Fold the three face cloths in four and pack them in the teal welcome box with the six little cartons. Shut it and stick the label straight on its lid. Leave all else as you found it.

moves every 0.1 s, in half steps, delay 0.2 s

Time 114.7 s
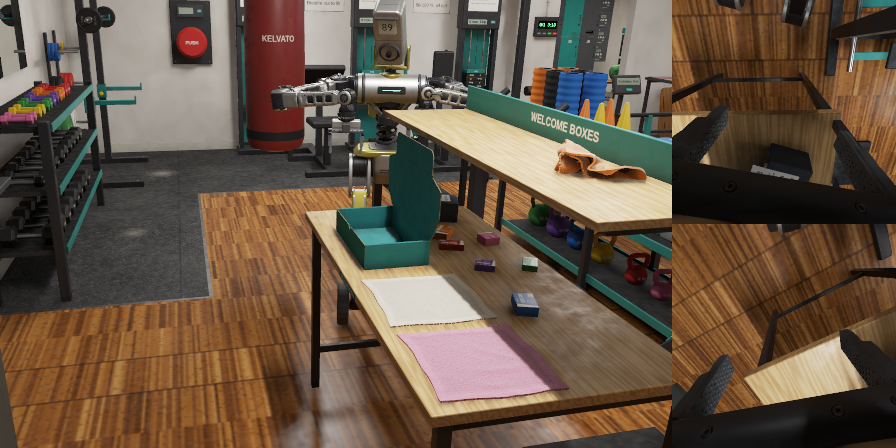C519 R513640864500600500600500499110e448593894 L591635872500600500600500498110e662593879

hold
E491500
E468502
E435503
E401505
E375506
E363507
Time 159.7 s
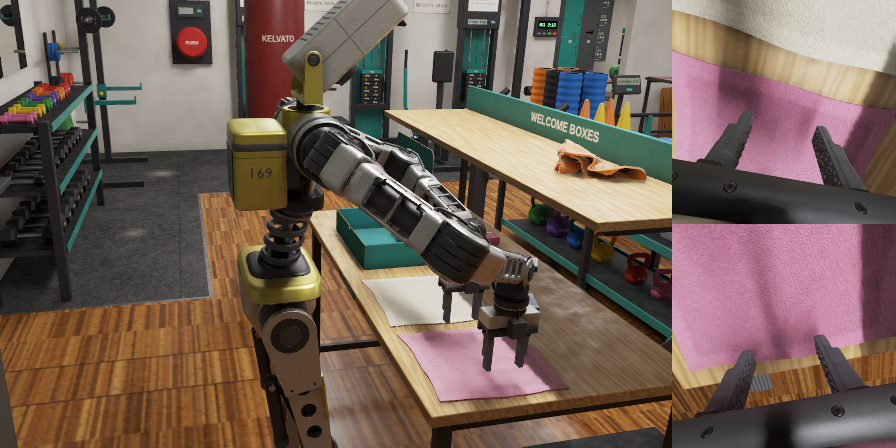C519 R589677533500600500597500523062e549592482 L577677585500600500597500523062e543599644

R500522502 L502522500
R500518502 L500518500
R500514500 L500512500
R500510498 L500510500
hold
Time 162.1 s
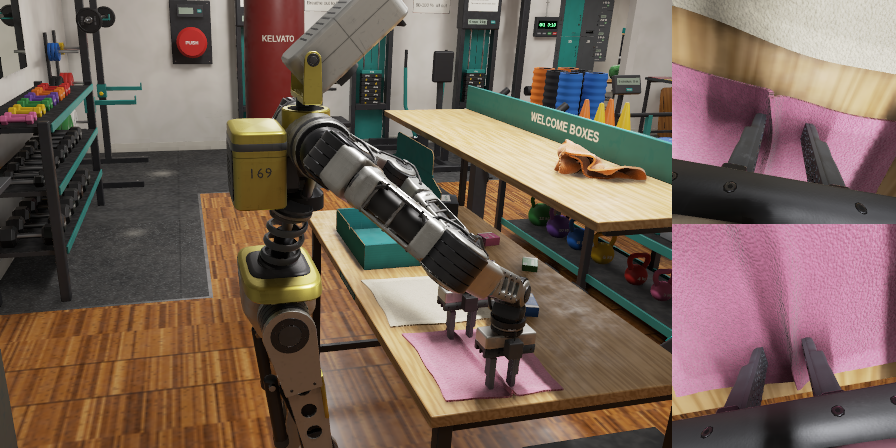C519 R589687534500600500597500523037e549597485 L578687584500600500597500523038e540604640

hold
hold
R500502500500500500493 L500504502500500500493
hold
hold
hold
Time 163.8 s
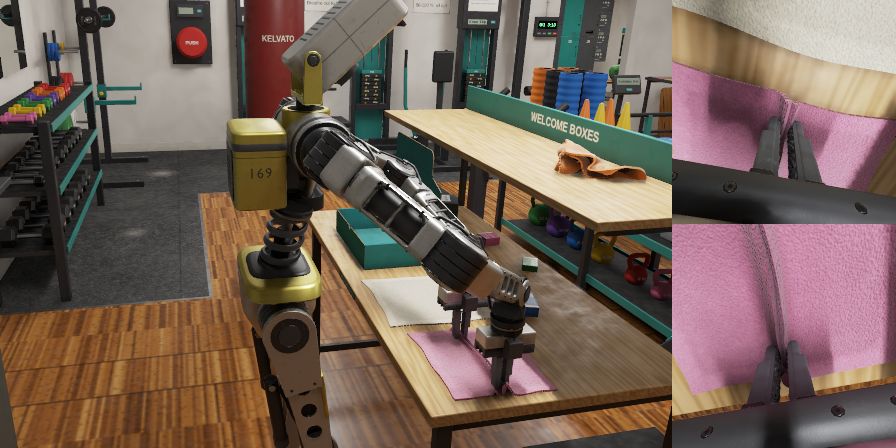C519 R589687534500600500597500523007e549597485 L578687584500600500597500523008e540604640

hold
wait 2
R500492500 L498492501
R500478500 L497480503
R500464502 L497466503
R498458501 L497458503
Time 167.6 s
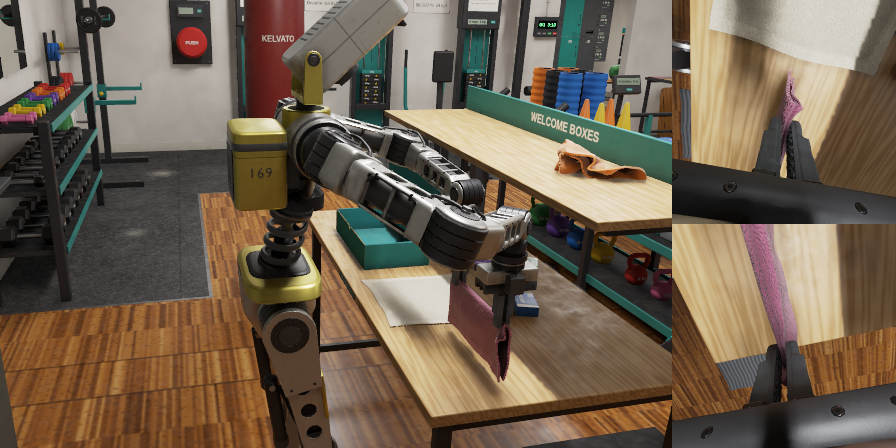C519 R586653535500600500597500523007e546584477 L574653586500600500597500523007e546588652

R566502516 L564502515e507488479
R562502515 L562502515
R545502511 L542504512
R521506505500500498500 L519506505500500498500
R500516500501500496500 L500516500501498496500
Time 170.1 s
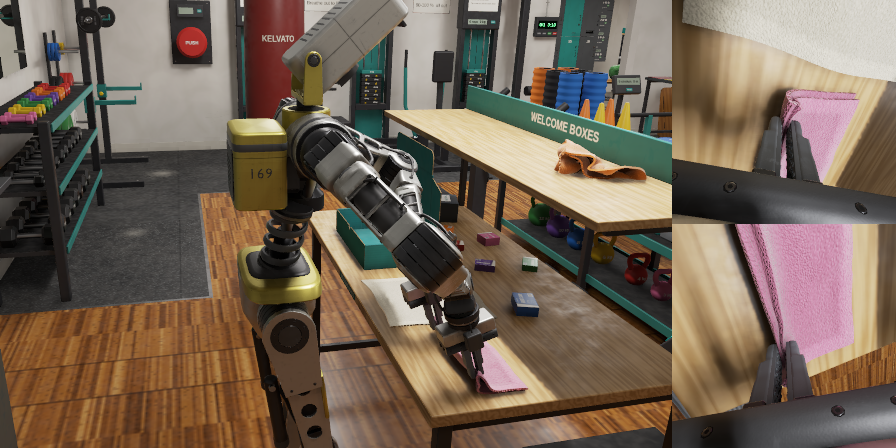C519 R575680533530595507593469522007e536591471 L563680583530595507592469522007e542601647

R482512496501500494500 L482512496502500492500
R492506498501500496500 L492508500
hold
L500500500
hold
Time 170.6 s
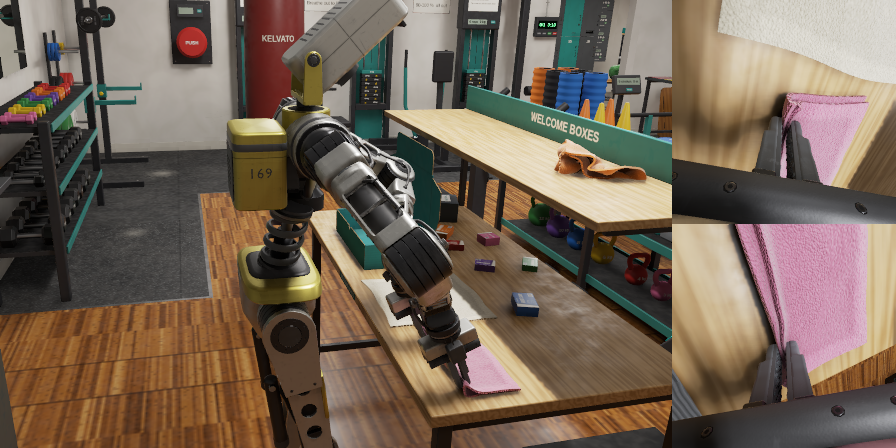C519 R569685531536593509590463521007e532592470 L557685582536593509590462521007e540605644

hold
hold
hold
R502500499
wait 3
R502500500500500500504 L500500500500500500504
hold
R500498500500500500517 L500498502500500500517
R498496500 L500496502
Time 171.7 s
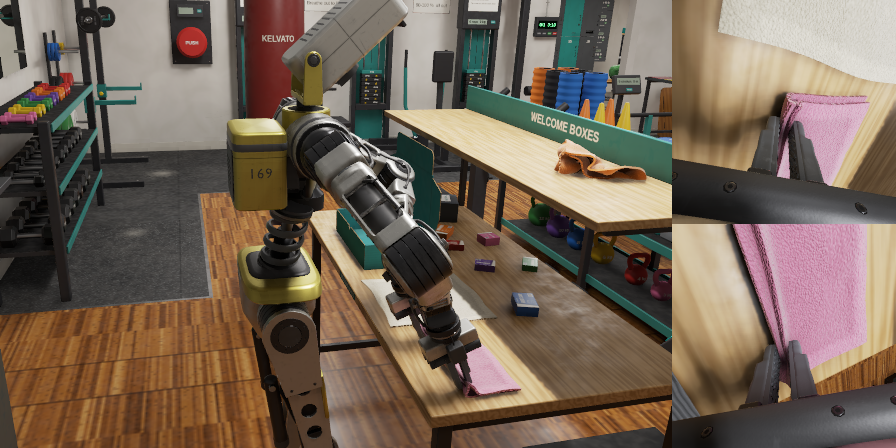C519 R570685531536593509590463521011e532592470 L557685582536593509590463521012e540605644

R496494499500500500516 L498494500500500500516
R496492499 L497492497
R492482498499500504507 L491480496499500504507
R484464496497500512500 L483464494497500512500
R481452491496500516505 L481454493496498516506
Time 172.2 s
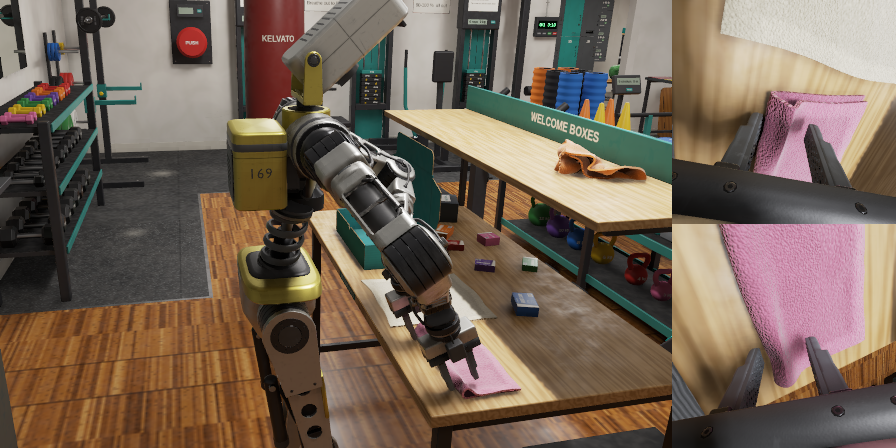C519 R569683531536593509590463522052e532591470 L556683582536593509590463521052e540605644

R482450490496500516500 L484452490495492513500
R487452487497500514500 L490454489495484511503e508482502
R494454484497500512500 L493460488493476511500e507486497
R500456482498500510500 L496464489493472511504
R502458482497500512500 L499466487494470509500
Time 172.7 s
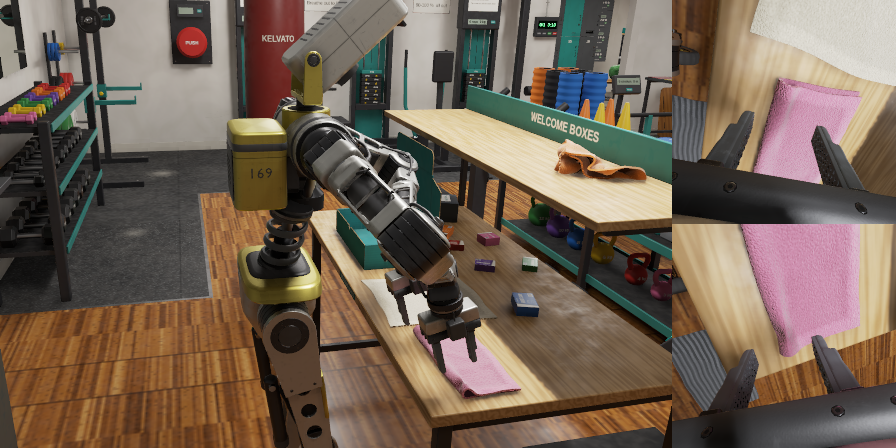C519 R565671528524597506594475522057e530583466 L553671580524597507592475530061e542600646

R505458481497500512500 L499468487494470509503
R506460477498500510500 L499470487494470509500
R508460473498500510503 L501470486494468509504
R511462472497500512500 L502472484494468509500
R517462471497500512500 L504474484494470509503
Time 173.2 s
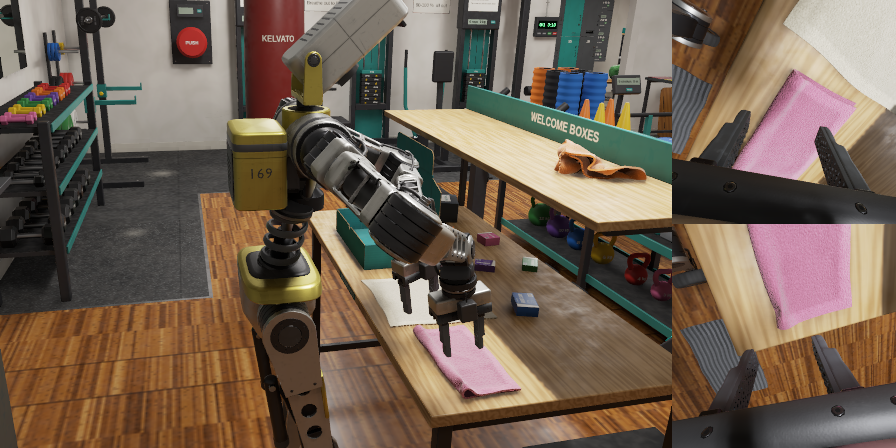C519 R566659523515599504596485523057e526576464 L552662576514599506582485556072e543600645

R520464468497500512500 L506478483494470509500
R522466466498500510500 L508480483493470511504
R527466465498500510500 L510484482494470509500
R526472467498500510500 L510486484494474507500
R523480475496500507500 L510492486495480505500
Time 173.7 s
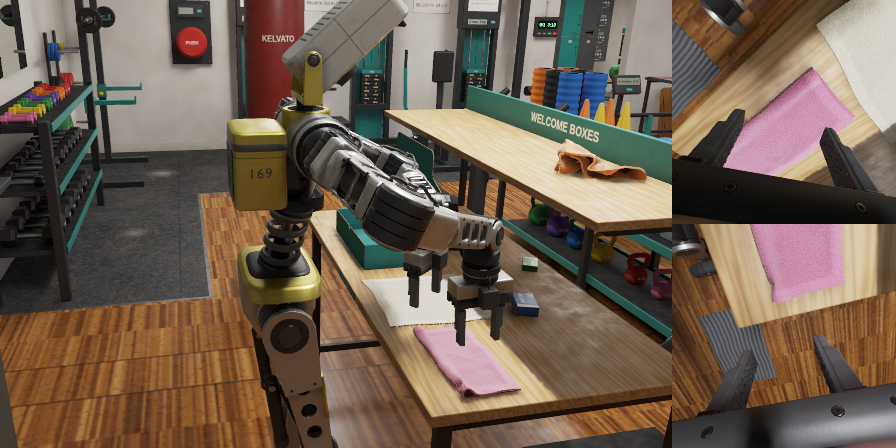C519 R571649514505600502597495523060e523571462 L554656572504600503563496577079e542600642

R514488485 L506496491497488503500
R506494493500500502500
hold
L500500500500500500500
hold
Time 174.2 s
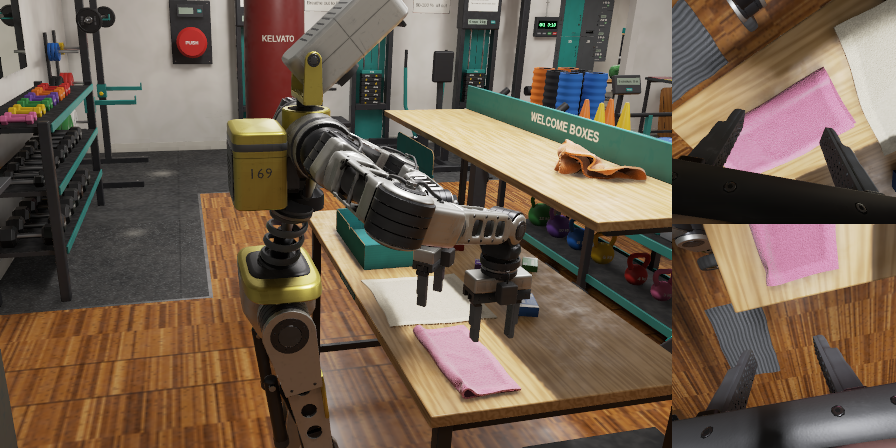C519 R575645510500600500597500523060e523571463 L555654569500600500553500585079e542601640

hold
hold
R500502502
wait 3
R500502500 L500504500
R500514500e500514500 L500516500e501512502
R500532500e498530500 L500532500e501528502
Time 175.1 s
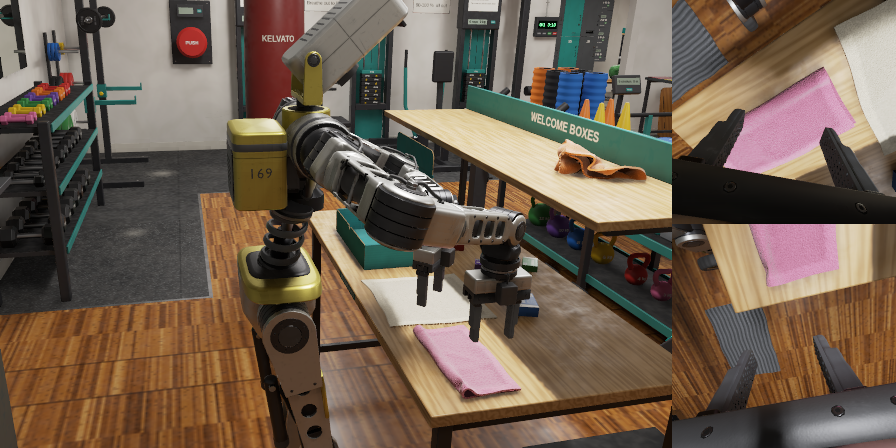C519 R575646510500600500597500523060e524571463 L555654569500600500553500585079e542601640

R500546500e500542500 L500544500e500542502
R500552500e502544500 L500552500e498548501
R500548500e500544500 L500550500e498546501
R500544500e500542500 L500544500e500542502
R498540500e500540500 L500538500e500540502
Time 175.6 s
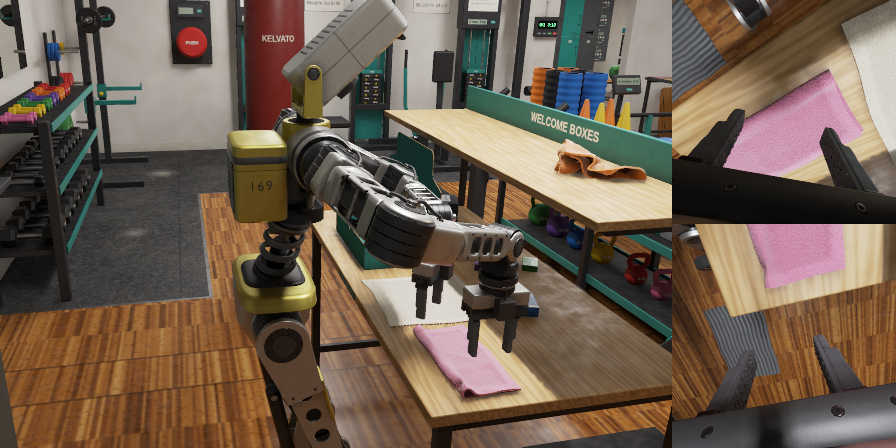C519 R574655510500600500597500523060e524579463 L555663569500600500553500585079e542609640

R500538500e500540500 L500538500e500540502
R500538500e500540500 L500540500e500540500
R500540500e500540500 L500538500e502540500
R500532500e498540500 L500532500e502538500
R500518500e496530499 L500518500e504526501
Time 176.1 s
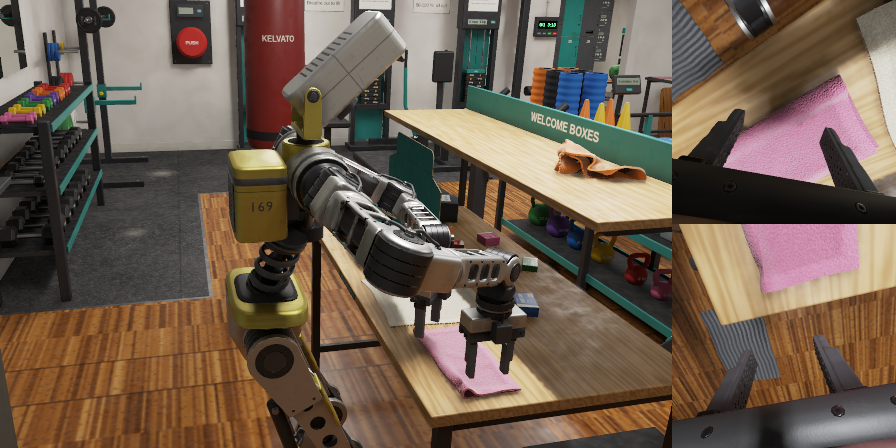C519 R574666510500600500597500523060e524590463 L555675569500600500553500585079e542620640

L500506500
hold
hold
hold
hold
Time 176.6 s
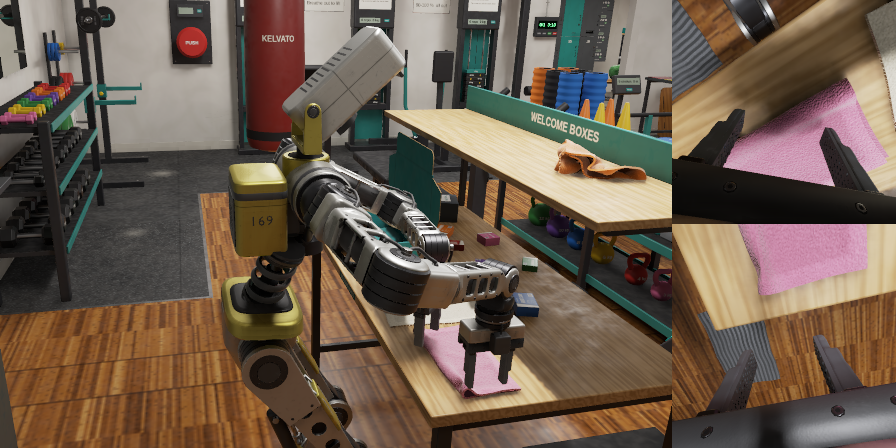C519 R574670510500600500597500523060e523596463 L555679569500600500553500585079e542625640

L508500494500492500500
L518500486500482500500
L525502481500474500500
L527502480500470500500
L528500478498468500500
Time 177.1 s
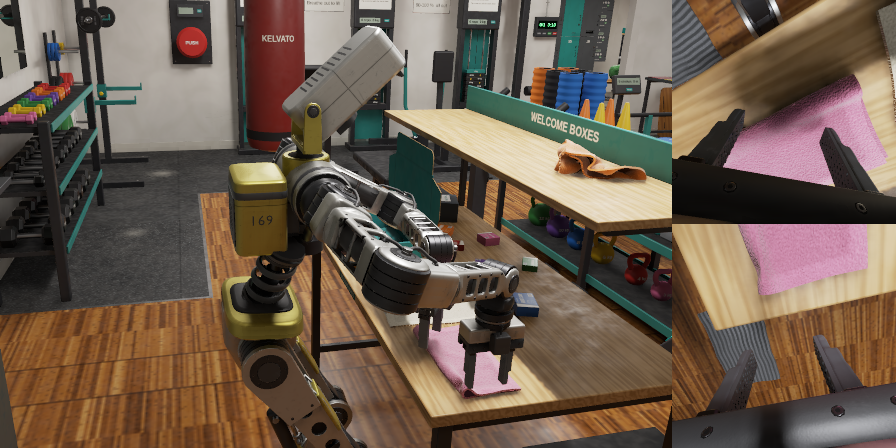C519 R574670510500600500597500523060e523596463 L558679568500600500545500589079e542625639

L527500480498468500500
L526502484500466500500
L526502484500466500500
L524502485500468498500
L523502489500468498500
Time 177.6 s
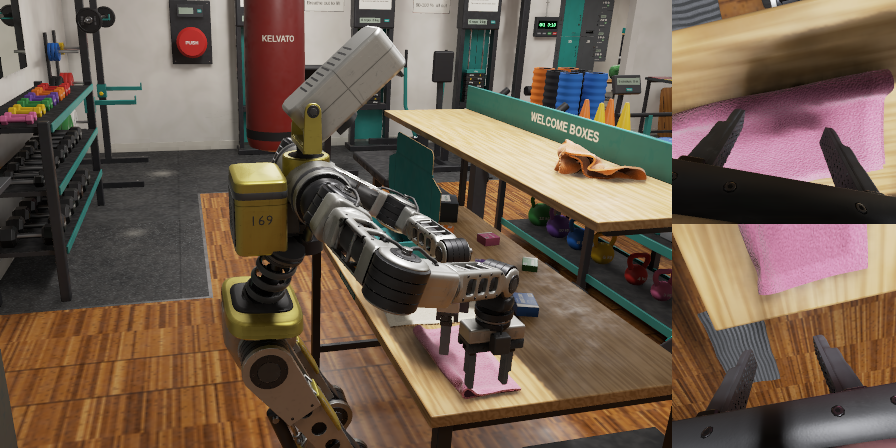C519 R574670510500600500597500523060e523596463 L565679562499600500516500599079e542625631

L521502491500468500500
L520504492500468500500
L520510492500472500500
L517518496498476500500
L511522496498484500500e497500493
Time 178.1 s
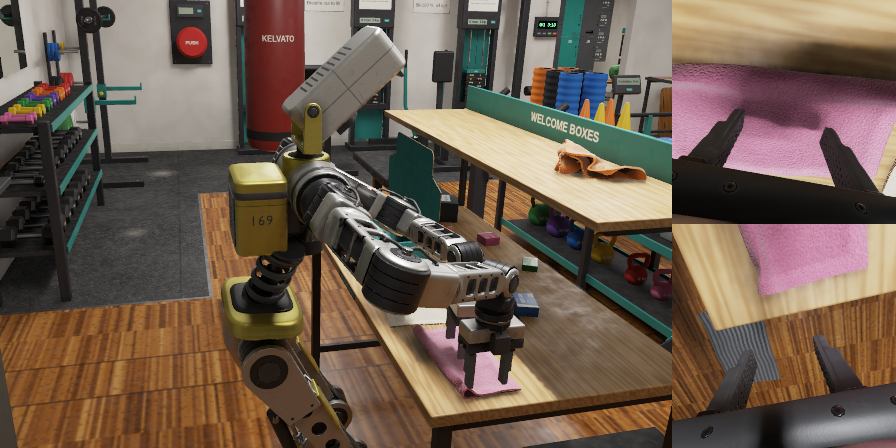C519 R574670510500600500597500523060e523596463 L571680560500600500487500599079e541625625

L506524499e501494496
L504520501500498498500e503494497
L502516500e502496499
L500508500500500500500
L500506500
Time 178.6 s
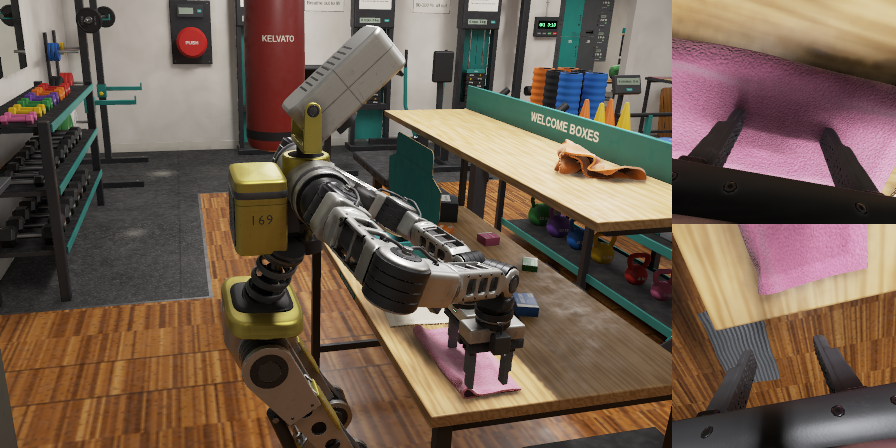C519 R574670510500600500597500523060e524596463 L573686559500600500477500597079e540625623

hold
hold
hold
L500506500500500500493
hold
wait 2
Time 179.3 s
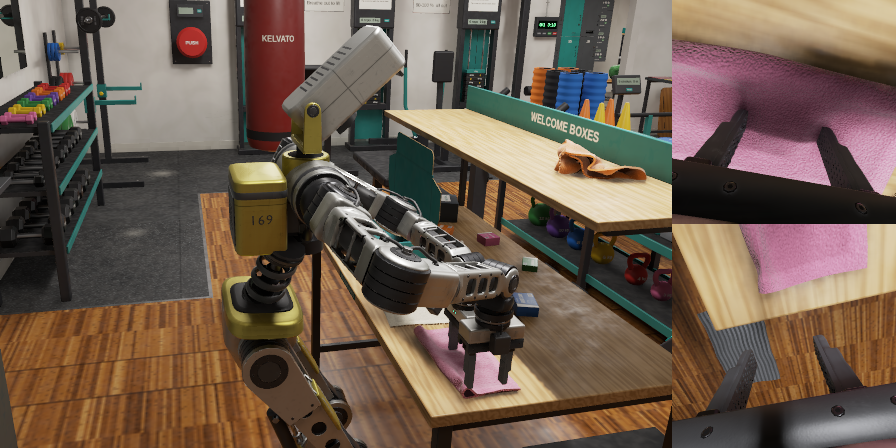C519 R574670510500600500597500523060e524596463 L573686559500600500477500597072e540624623

L500506502500500500491
hold
hold
L500506502500500500492
hold
hold
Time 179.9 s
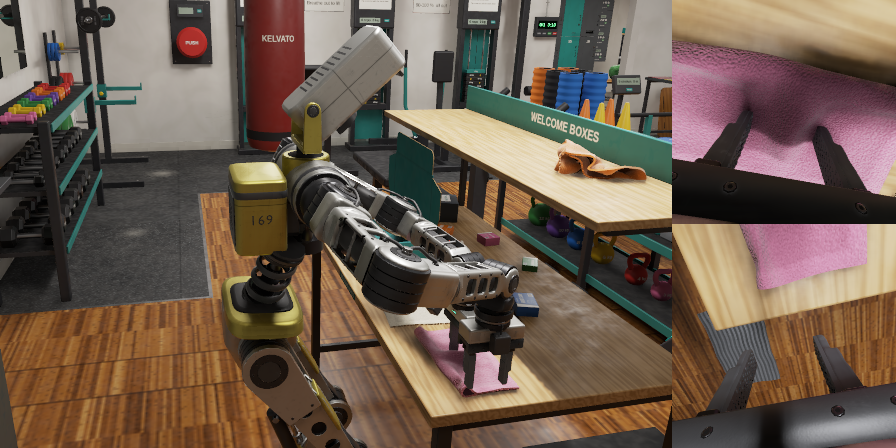C519 R574670510500600500597500523060e524596463 L573686559500600500477501597064e540624623

L500506502502500500492
hold
hold
hold
L500506502500502500490
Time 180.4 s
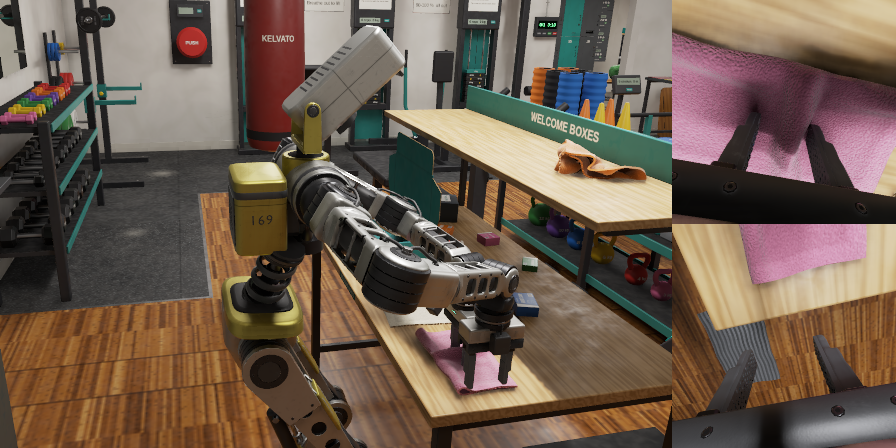C519 R574670510500600500597500523060e524596463 L573686559500600500476500597048e540624623

L500506502500502500490
hold
hold
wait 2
L500506502500500502493
hold
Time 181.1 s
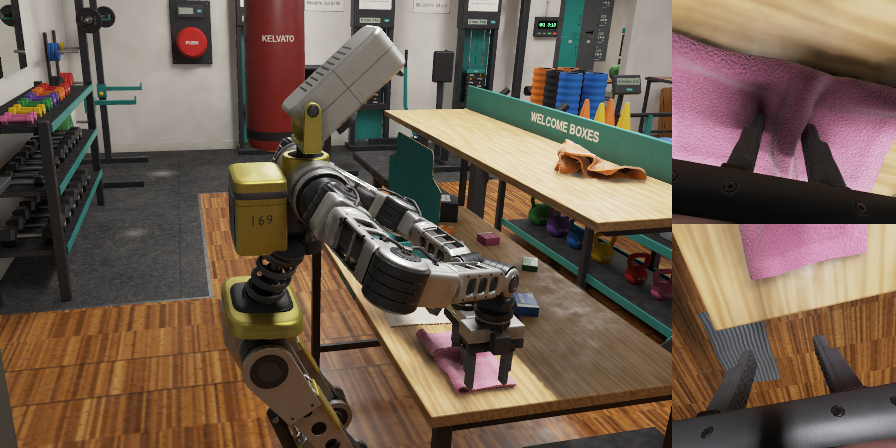C519 R574670510500600500597500523060e524596463 L573686559500600500477500597039e540624623

hold
hold
L500506502500500500492
hold
hold
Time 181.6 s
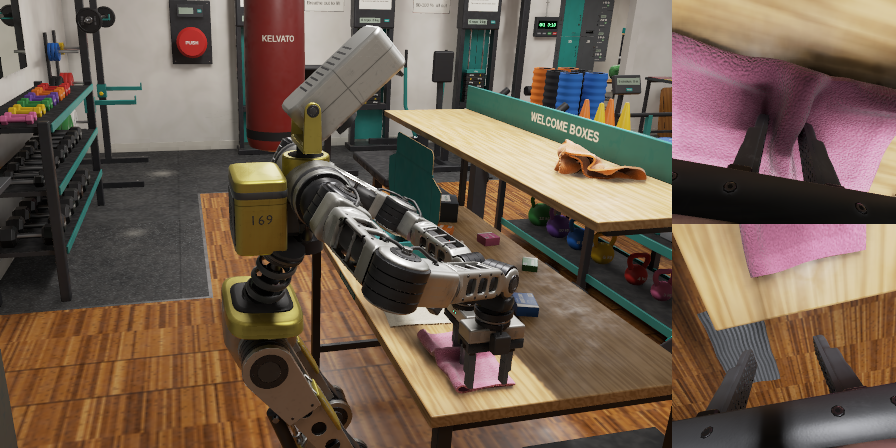C519 R574670510500600500597500523060e524596463 L573686559500600499477501597024e540624623

hold
L500506502502500500490
L500506502502500500490
hold
hold
L500506502500500500493
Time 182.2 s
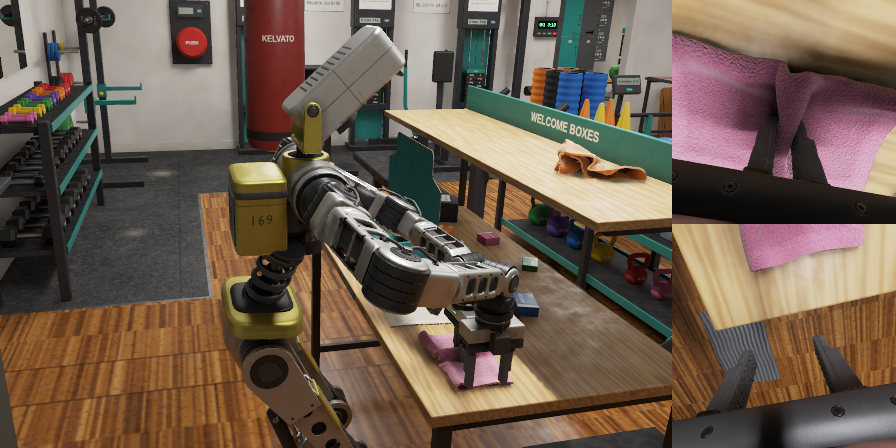C519 R574670510500600500597500523060e524596463 L573686559500600500477500597016e540624623

hold
hold
hold
L500506502500500500493
L500506502500500500493
L500506500500500500494
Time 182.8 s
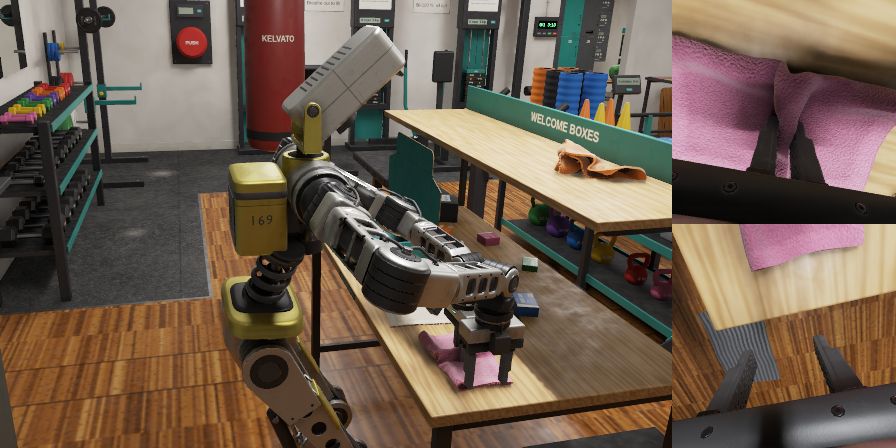C519 R574670510500600500597500523060e524596463 L573686559500600500477500597013e540624623

L500506500502500500494
L500506502502500500494
hold
hold
hold
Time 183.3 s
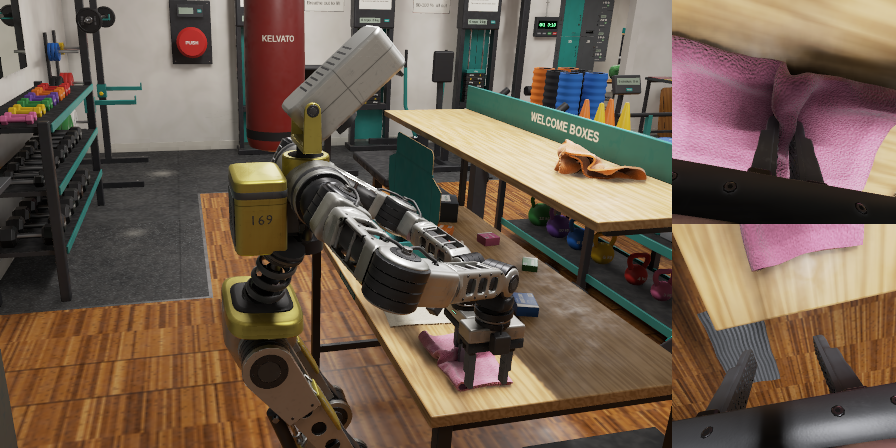C519 R574670510500600500597500523060e524596463 L573686559500600500476500597012e540624623

hold
L500494502
L500482502
L501468502
L500456502
L500450502
L499450504
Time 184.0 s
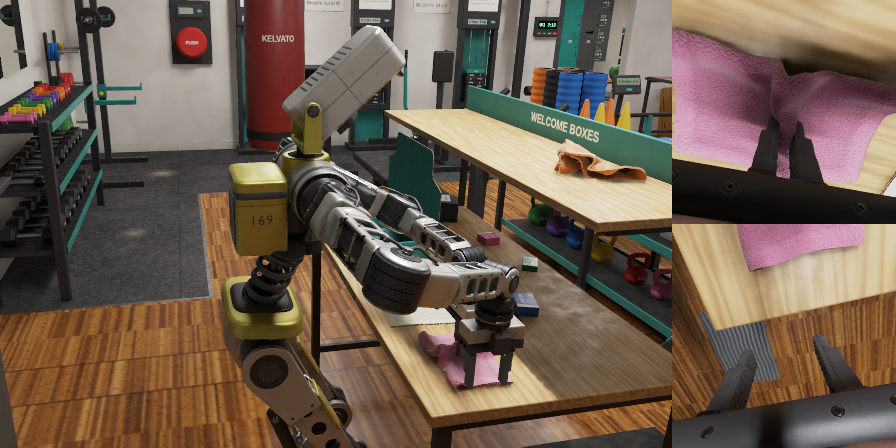C519 R574670510500600500597500523060e524596463 L573681559500600500476500597012e541623624

L499450504
L499450506
L498448508
L497446512e513472515
L496444518
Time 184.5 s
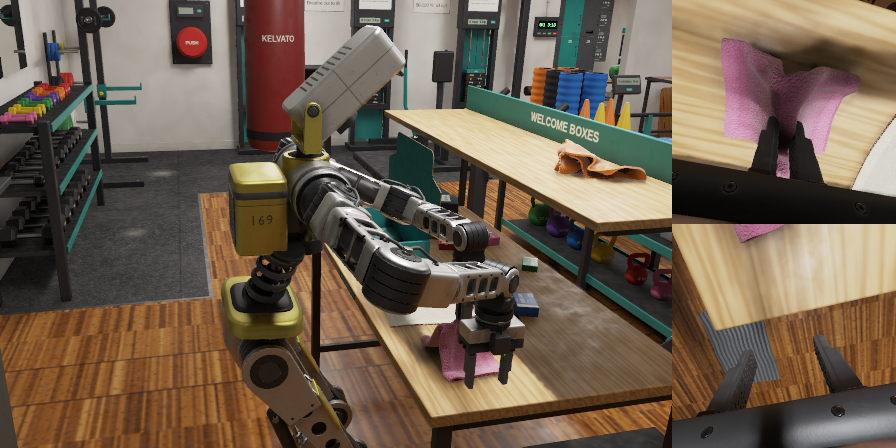C519 R574670510500600500597500523060e524596463 L573666561500600500476500597012e544617627

L494442525e513468532
L492442535e517454543
L490442541e517442551
L489446545e511456550
L489448547e506458551
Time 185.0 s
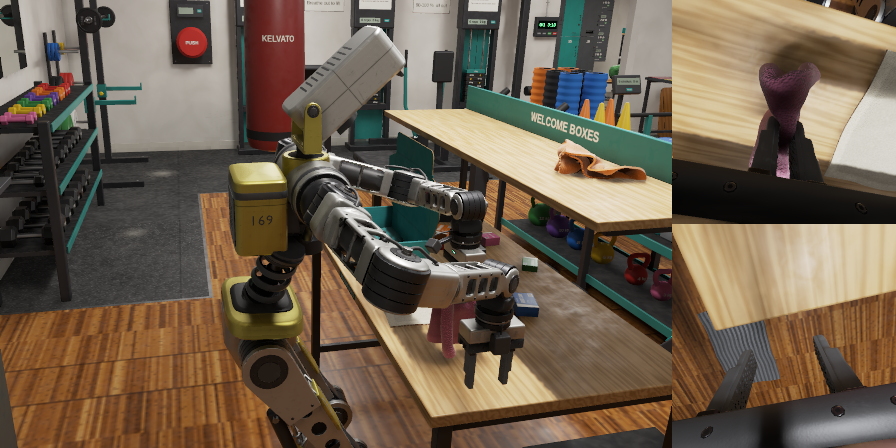C519 R574670510500600500597500523060e523596463 L571653567501600500477500597012e547609633

L488452553e503460556
L486454558e500462560
L485456564e496456567
L484460566e492462568
L487468556e489476557
